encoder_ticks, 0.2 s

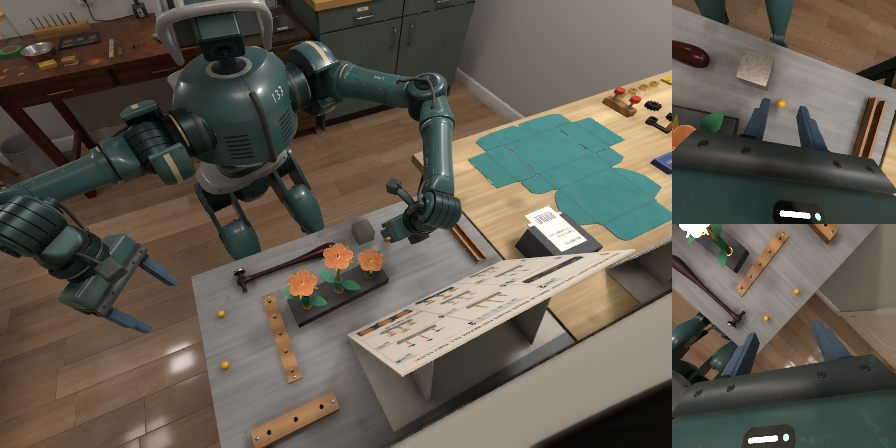R joints 147 86 -120 116 -72 92 -8, 378 -360 192, 27 23 -94, 65 -76 0, 74. L joints 99 20 -106 68 -59 106 -142, 462 133 63, -50 8 -86, 16 99 0, 38. Torso joints 287. Base. Camera 749 -252 694, -49 36 -79, 62 78 -2
3716,3032,685,3371,1233,3094,1961,74,3173,2275,843,2823,1377,3250,432,38,287,0,0,2048

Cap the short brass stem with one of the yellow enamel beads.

3716,3032,685,3371,1233,3094,1961,74,3169,2275,843,2822,1374,3246,431,38,287,0,0,2048
